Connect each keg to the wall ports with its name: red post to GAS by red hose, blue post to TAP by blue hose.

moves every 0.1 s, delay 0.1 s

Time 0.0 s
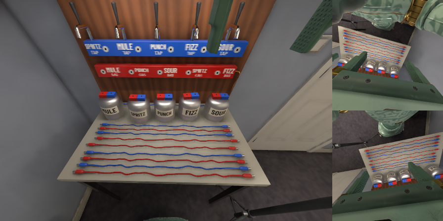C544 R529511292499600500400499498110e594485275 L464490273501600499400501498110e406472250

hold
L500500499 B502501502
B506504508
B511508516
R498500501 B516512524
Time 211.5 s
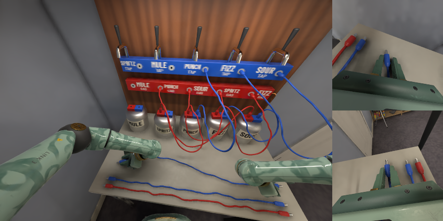C543 R620645281579561493492500400015e626561267 L440651309420560498497500600024e428575298

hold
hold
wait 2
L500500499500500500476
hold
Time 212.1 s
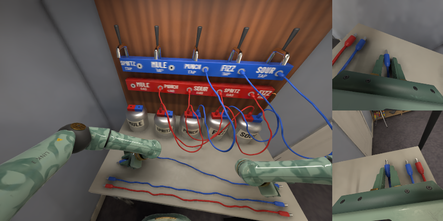C544 R620645281579561493492500400015e626561267 L440651309420560498497500600024e428574298

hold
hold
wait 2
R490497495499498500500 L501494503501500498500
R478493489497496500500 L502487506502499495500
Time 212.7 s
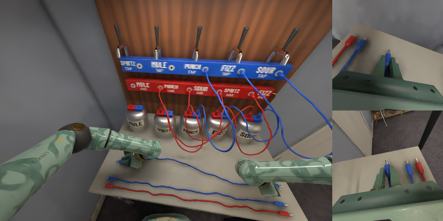C544 R620645281579560493492500400015e626561267 L440651309420560498497500600014e428574298

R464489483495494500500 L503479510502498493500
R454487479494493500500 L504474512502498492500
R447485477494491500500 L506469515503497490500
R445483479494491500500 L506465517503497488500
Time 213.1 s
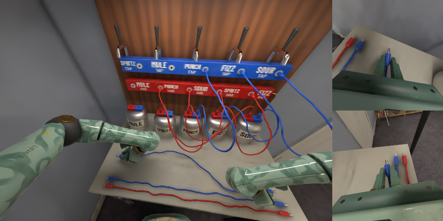C544 R604641274579561497501493400015e621563273 L442642313427568498495497600016e423568300

R445477488494491502500 L507463517504496487500
R446472498495491504500 L507462517504496486500e476478498
R447467508496490507500 L507461516504496484500e474481495
R449465515497490509500 L507461516505496483500e474482494
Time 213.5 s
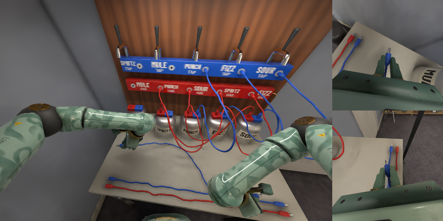C544 R581631270576565504516487402015e600563293 L445626321442582499488493599015e414557300

R450465519498491510500 L507462515505496483500e476483493
R450465520499491510500 L507462515505496483500e478485492
R450465519499491510500e469464516 L507462515505495483500e480487492
R449465518498491510500e469459514 L507463514505495483500
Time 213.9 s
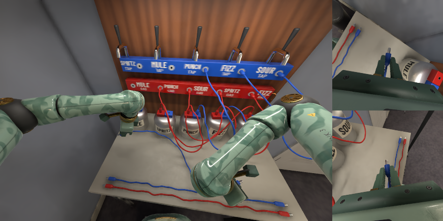C544 R560616278565575512531487406015e586551303 L448611327464593502480490597015e404550297

R449465519498491511500e473461508 L507465516505496483500
R448464520498491511500e478469504 L506467517505496483500
R449464520499490511500e481471502 L505471519505496483500
R451463522499489511500e482470499 L504474521505496483500
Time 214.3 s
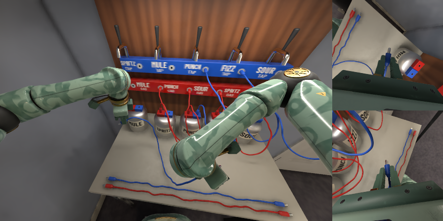C544 R538602286551584517545490411015e574536307 L451596334487599507471489595015e397546294

R456461527500487510500e492473498 L502479523505496482500
R464458533502484508500e498476496 L500482525505495482500
R475456541504480507500e508477494 L499486527505495482500
R485456546507478505500e520480493 L498488529506496483500
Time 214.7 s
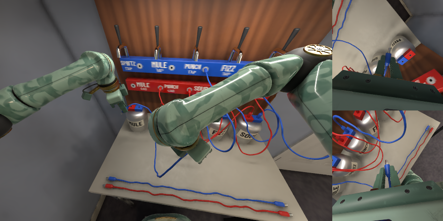C544 R522585298536589527563498423015e570525306 L451588345512598514462492592015e393548291

R493457549509477503500e525492494 L498492530506496483500
R497456552511477502500e525499494 L498494532506495483500
R495457552513480501500e521503496 L499501533505495482500e500511498
R491456553516483501500 L502505533505495483500e506518500
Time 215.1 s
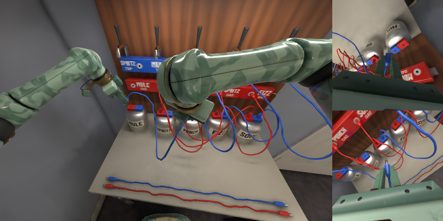C544 R519567318520586546584509447015e579520304 L450585358534591523455495589015e391553289

R485457552518486501500 L509515530505496485500e512523502
R481458551520489502500e493513505 L515525525504497489500e516525504
R478460552521491502500e487515506 L517526518503498493500
R477465553521492503500 L516524511502499496500
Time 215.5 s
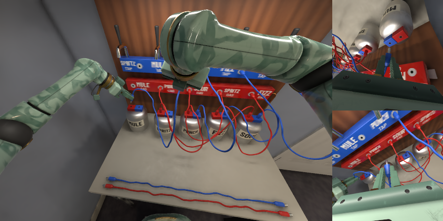C544 R513549340509572569592520467015e580524304 L454592369550582529450499587015e395561290

R480486554516492504500 L513519507501499497500
R486509554511492505500 L510515504
R493525551507493505500 L506507502
R496530544504494505500
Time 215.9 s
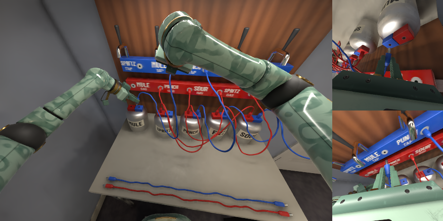C544 R506547363498559581594530481015e574539307 L459600373552580531449500586015e400566291

R498526532502495503500
R498518521501496502500
R499510511
R499505504
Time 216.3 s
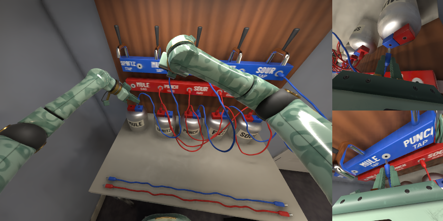C544 R505557375491557582594533487015e574549306 L459600373552580531449500586015e401566291

R500502500500500501500
hold
hold
hold
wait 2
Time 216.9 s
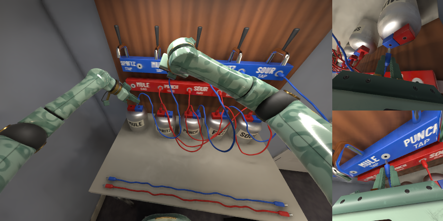C544 R505557376490557582593534487015e575550306 L459600373552580531449500586015e401566291

R500499500
L500499499501500499500
L500499500502500496500
L500499500504500493500
L500499500507500489500
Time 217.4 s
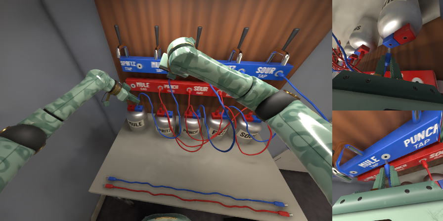C544 R505557376490557582593534487015e575550306 L459600373555577532449500586015e400567290

L500498500508500486500
L500498500509500485500
L499498501508500486500
L499498500506500489500
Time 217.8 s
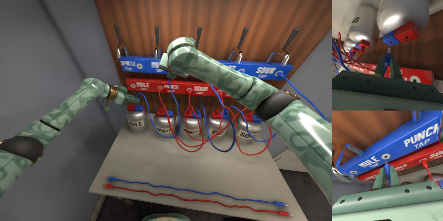C544 R505557376490557582593534487015e575550306 L459599373568562540449500586015e397574285

L500498500504500493500
L500499499502500496500
hold
hold
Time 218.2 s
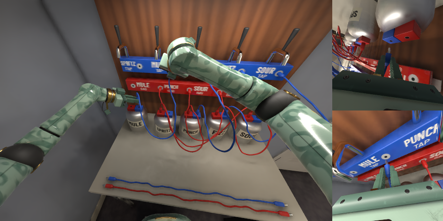C544 R505557376490557582593534487015e575550306 L459599373573553543449500586015e397578282

hold
hold
L501499500501500500500
hold
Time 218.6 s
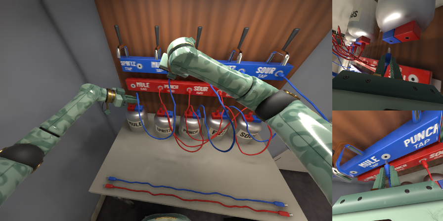C544 R505557376490557582593534487015e575550306 L459599373573553543449500586015e397578281

R500500502 L501503499
R500501506 L501508499
R500501509 L500511500
R501500510 L500511500
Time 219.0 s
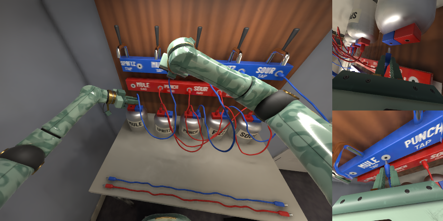C544 R505558378490557582593534487015e574550306 L459601373573552543449500586015e397579281

R502499510 L500510500
R502498509 L500510499
R502498507 L500508499
R502498506502500500500
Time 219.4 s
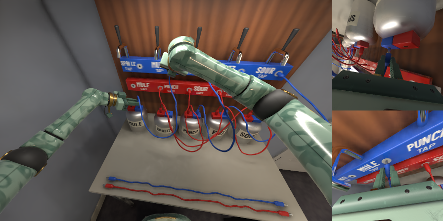C543 R505558382490558581593534487015e573549307 L459604374574551544449499586015e398581281

hold
hold
L500502499
L501496500
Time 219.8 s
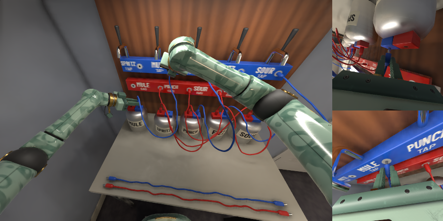C543 R505558382489558581593534488015e573549307 L459604374574551545449499586015e398581281

L502494501
L502495502
hold
L501501501
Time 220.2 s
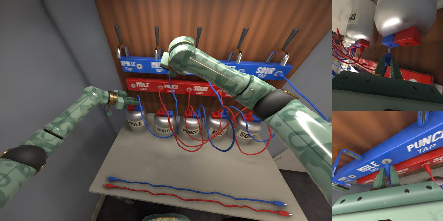C543 R505558382490558581593534488015e573549307 L460602374573552543449500586015e398580282

L501504501
L501506501
L500507501
L500508501
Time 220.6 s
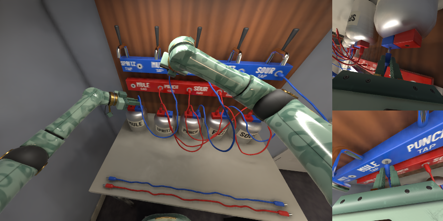C543 R505558382490558581593534488015e573549307 L460604374573552543449500586015e399580282

hold
hold
L500502500
L499498500
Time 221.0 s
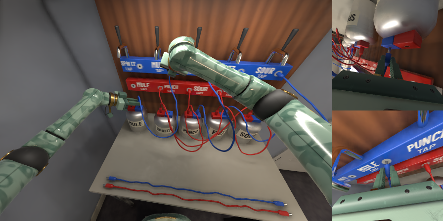C543 R505558382490558581593534488015e573549307 L460604374574551544449500586015e399581282

L498496499
L496496498
L497500499
L498502500
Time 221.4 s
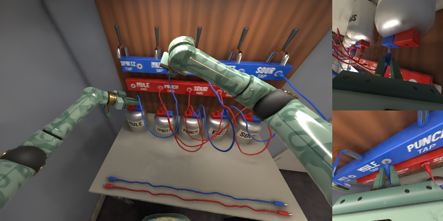C543 R505558382490558581593534488015e573549307 L459603373573552543449499586015e398580281

L499504501
L500506501
L500507501
L500507501
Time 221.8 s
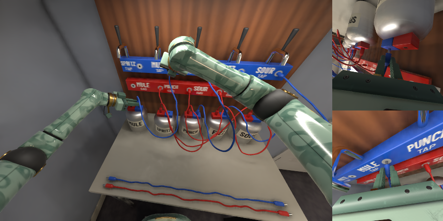C543 R505558382490558581593534488015e573549307 L459604373573552544449500586015e398581281

L500506500
hold
hold
R500498497
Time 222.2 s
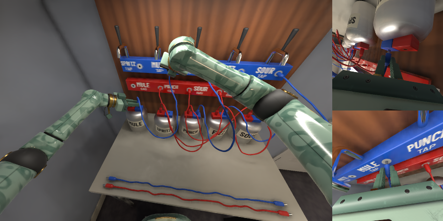C543 R505558382490558581593534488015e573549307 L459605373574551544449499586015e398582280

R499498490
R498499485
R499500485
R499500490
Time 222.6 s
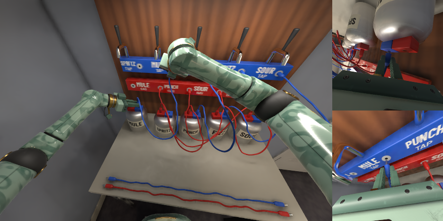C543 R505558377490556582593534488015e574550307 L459606373574552543449500586015e398582280

R499500495
hold
hold
hold
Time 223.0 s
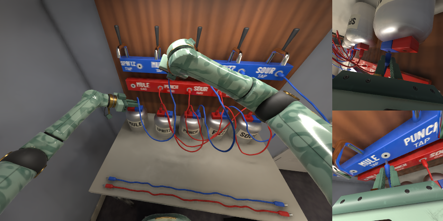C543 R505558375490556582593534488015e575550306 L459606373574552543449500586015e398582280

hold
hold
hold
R500500500496499501500
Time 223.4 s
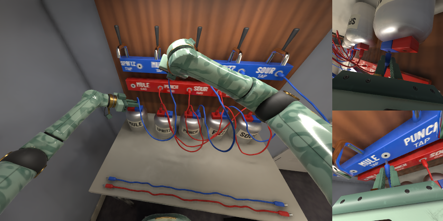C543 R505558375490556582593534488015e575550306 L459606373574552543449500586015e398582280

R500501500492497501500
R500500500492497501500
R500500500493498501500
hold
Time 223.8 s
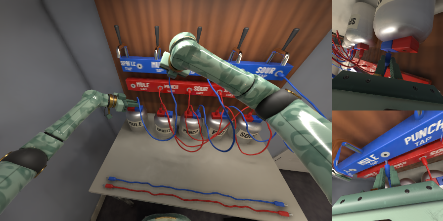C543 R505558375487563576593534488015e575549307 L459606373574552543449500586015e398582280

R500500500498499500500
hold
R501499500
hold
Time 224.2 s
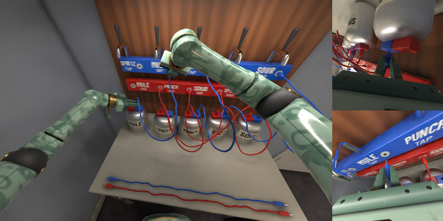C543 R505558376485566574593534488015e574548307 L459606373574552543449500586015e398582280

hold
hold
hold
R501499505
R501499510
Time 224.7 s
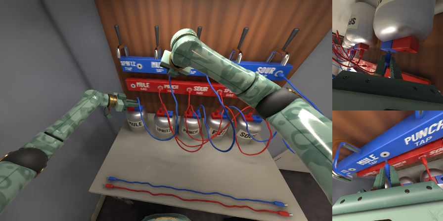C543 R505558376486566574593534488015e575548307 L459606373574552543449500586015e398582280

R501499512
R501499511
R502499510
R502499509
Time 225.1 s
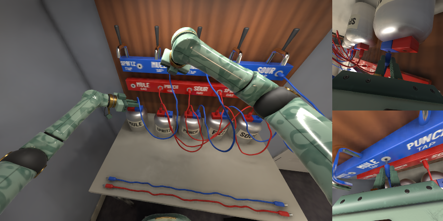C544 R505558380486566574593534488015e573548307 L459606373574552543449500586015e398582280

R502499509
hold
L500501500498500500500
hold
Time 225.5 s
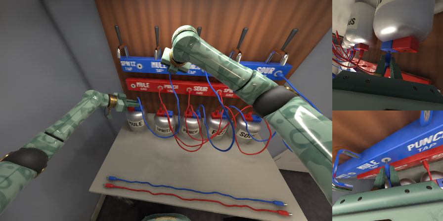C543 R505558381485568572593534488015e572547308 L459606373573552544449499586015e398582281

hold
R501500503
R500500497
R499502496
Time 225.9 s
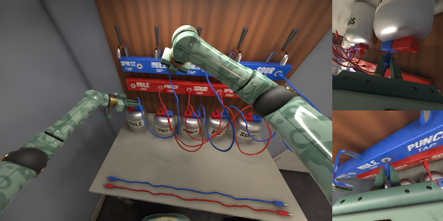C543 R505558381485567573593534488015e573547308 L459606373573552544449500586015e398582280

R499503496
hold
R500501501
R500500504
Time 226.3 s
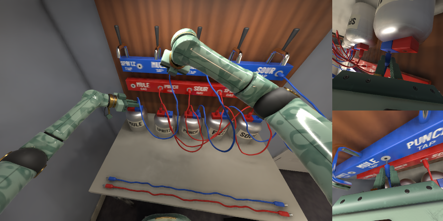C543 R505559379486566574593534488015e573548307 L459606373573552543449500586015e398581280

R500500505
R501499506
R502499508
R502499509
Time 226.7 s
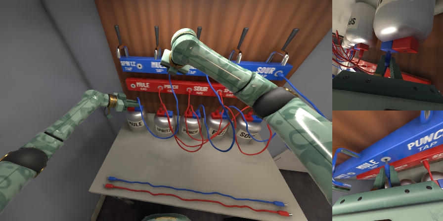C543 R505559381485566573593534488015e573548307 L458606373573552544449500586015e398582280

hold
hold
R501500503
R501499498
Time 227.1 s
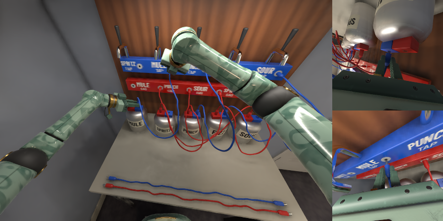C543 R505559381485567572593534488015e572547308 L459606373573552544449499586015e398582281

R501497496
R501495496
R501495498
R501498501
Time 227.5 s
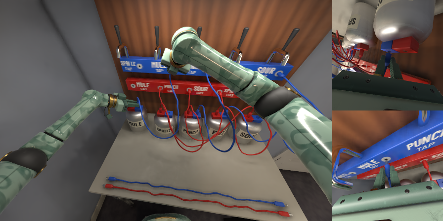C543 R505557379485566574593534488015e573548307 L459606373573553543449500586015e398581280

R501500504
R501500505
R500499506
R501499507
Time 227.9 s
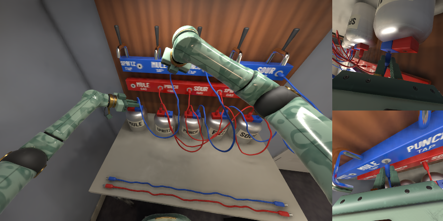C543 R506557381485566574593534488015e573547307 L459606373573552543449500586015e398581280

R501500506
hold
hold
hold
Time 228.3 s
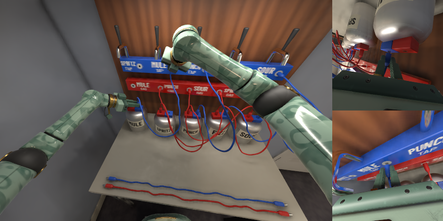C543 R506557382485566574593534488015e572547307 L459606373573552544449500586015e398582280

R501500506 L500506500
R502500511 L500512500
R502501515502501500500 L500518501
R502502519 L501522501
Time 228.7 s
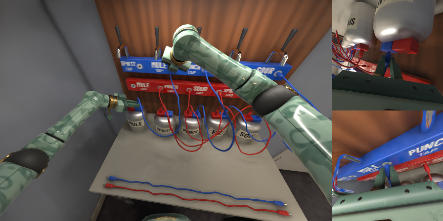C543 R506557384485567573593534488015e572547309 L458607374574551545448499586015e398582281

L501522501
R501502514
hold
hold
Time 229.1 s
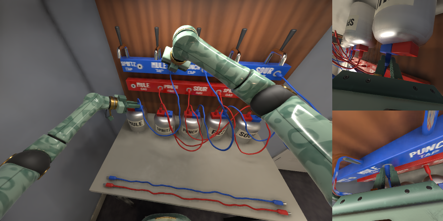C543 R506558386485566573593534488015e570547309 L458608374574549546448499585015e399584281

hold
hold
hold
hold
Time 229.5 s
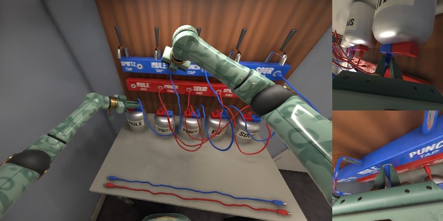C543 R506558386485566573593534488015e570547309 L458608374574549546448499585015e399584281

hold
hold
R501501509 L500511501
R501500503501500500500 L500504501
R500500500 L500500501
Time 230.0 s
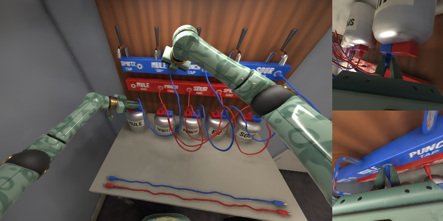C543 R506557385485566573593534488015e571547308 L459608373574550545449500586015e399584280

R500500498 L500498500
L499497500
hold
hold
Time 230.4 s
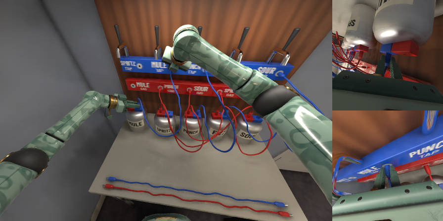C544 R506557384485566574593534488015e572547307 L459608372573553543449501586015e398582280

R500499498 L500499499500500500500
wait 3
R500499498500500500512 L500499499500500500512
hold
hold
R500500499
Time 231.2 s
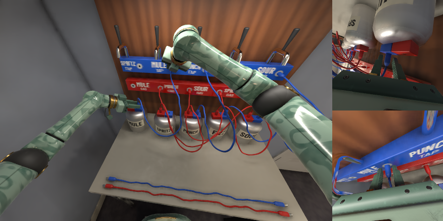C544 R506557384485566574593534488027e572547307 L459608373573553543449501586027e399582280

R501498496 L498498498
R502491488 L492493495501500500500
R504482479499501500500 L485487491
R505475472498502500500 L479484487500500501500
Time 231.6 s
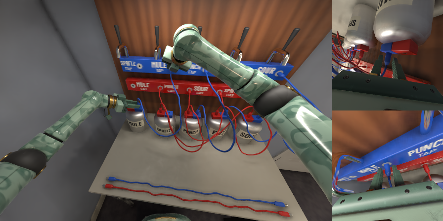C544 R506556382485566574593534488027e573546307 L457606372573553543449500586027e397582279

R506471465497503500500 L474481484
R507467457496505500500 L469477481499501502500
R507472449493508501500 L465473478499502503500
R505486441490511501500 L462471477499502503500
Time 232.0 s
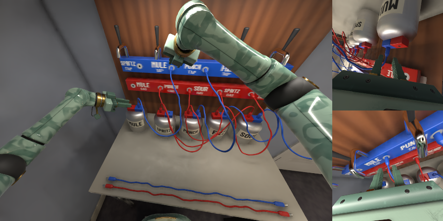C544 R509544368488568572592534483027e577539306 L447599366572554543449500586027e388578273

R503502437488513501500 L462471475499502504500
R502514436486514501500 L465472472498503506500
R502522436485516501500 L473475469497504509500
R501527438484517501500 L490482467496506514500
